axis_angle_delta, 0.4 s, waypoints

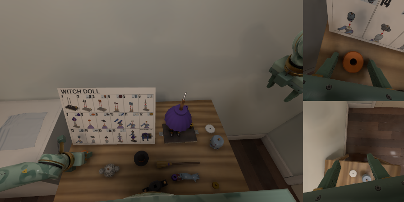R 420 -483 323, 9 -33 -94, -96 -28 0, 62. L 332 315 20, 44 -2 -90, 0 -100 2, 67. Base. Head -3 52. Camera 123 -4 681, 61 -4 -79, -6 -100 0

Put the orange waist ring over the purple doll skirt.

right position: 0.0 0.0 0.0
left position: -0.1 0.0 -0.4; rotation: 0.52 0.84 -0.17 0.1; gripper: 2.7
base: 0.0 0.0 0.0
